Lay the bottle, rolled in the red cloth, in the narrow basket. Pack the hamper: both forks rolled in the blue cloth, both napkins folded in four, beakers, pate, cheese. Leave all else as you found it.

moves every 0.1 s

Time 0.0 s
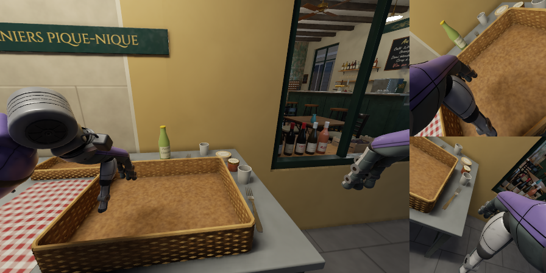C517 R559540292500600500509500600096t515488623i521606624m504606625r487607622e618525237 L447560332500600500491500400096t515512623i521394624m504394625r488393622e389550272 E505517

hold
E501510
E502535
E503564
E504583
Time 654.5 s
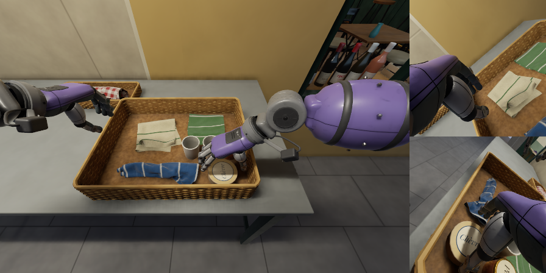C548 R511597306500600500400500502096t515489623i521604625m504604625r487604622e601535278 L433569323505597524479524405033t515477624i521429626m504429626r488428622e372531234 E500549

R500472500e502484499
R500471500
R500478500
R500489500
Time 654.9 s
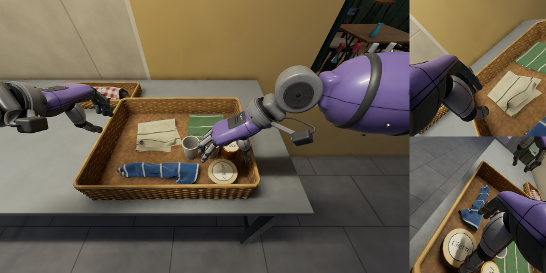C548 R511586307500600501400500502096t515489623i521604625m504604625r487604622e602529278 L433569323505597524479524405033t515477624i521429626m504429626r488428622e372531234 E500549

hold
hold
R500500500
hold
R503496500500502501500t500498500i500501500m500502500r500503500 L495498499t500505500i500495500m500496500r500496500
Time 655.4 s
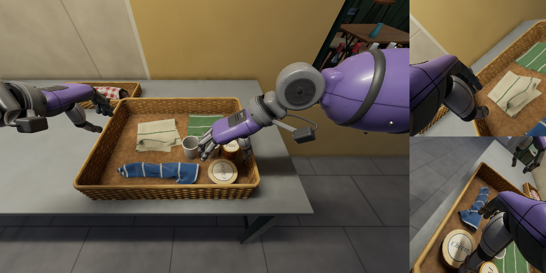C548 R511585306500600500400500502096t515489623i521604625m504604625r487604622e602529278 L433569323505597524479524405033t515477624i521429626m504429626r488428622e372531234 E500549

R507488501500505501500 L487494498t500510500i500490500m500490500r500490500
R511482501500508502500i500501500 L480491497t500512500i500488500m500488500r500488500
R512481501500509502500 L478490497t500509500
R514482502500509502500 L478490497
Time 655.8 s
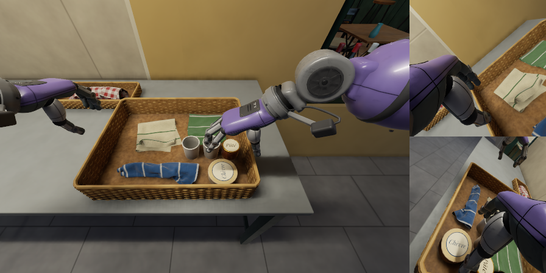C548 R516578307497600501401497514096t515488623i521606624m504606625r487607622e606527273 L424565322505597524479524405058t515490624i521416626m504416626r488416622e371528228 E500549

R515483502500509502500 L478491497
R517482502501509503500 L477492497500501500500t500503500i500497500m500497500r500497500
R519484502501509503500 L476493496500504500500t500509500i500491500m500491500r500491500
R521486502501510503500 L476493496500506500500t500514500i500486500m500486500r500486500
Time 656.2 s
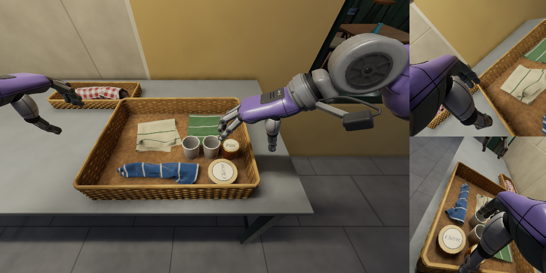C548 R522572308494600502404494526096t515488623i521606624m504606625r487607622e612526265 L415562320506597524477524406066t515494625i521412626m504412626r488412622e371525220 E500549

R523487502501510503500e514496475 L475493496500506500500t500516499i500484499m500484499r500485500
R525487503501510503500 L475493495500506500500t500513498i500488498m500487499r500487500
R525488503502510503500 L475493495500506500500
R526488502502510503500 L474493496500507500500i500497499m500496500
